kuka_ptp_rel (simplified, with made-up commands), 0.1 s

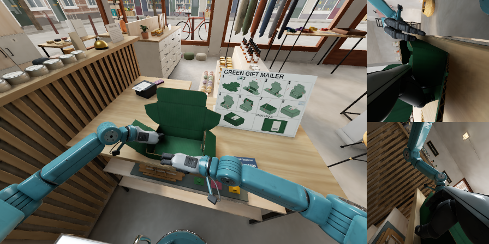R joints 47 31 -74 115 45 -23 -9, 376 90 862, 23 54 -81, 7 82 57, 52, tips 15 13 124, 21 80 125, 4 81 125. L joints 25 46 -27 113 67 -48 -81, 518 189 853, 71 -6 -70, 9 100 0, 0, tips 13 -38 123, 17 -50 124, 4 -52 124. Torso joints 269. Base. Head 8 45. Camera 163 11 1326, 70 10 -71, 14 -99 0

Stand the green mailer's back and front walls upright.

R: GRIP(52.2)
L: PTP_REL {A1 -2.32, A2 0.24, A3 0.39, A4 0.60, A5 -0.80, A6 3.91, A7 -2.51}
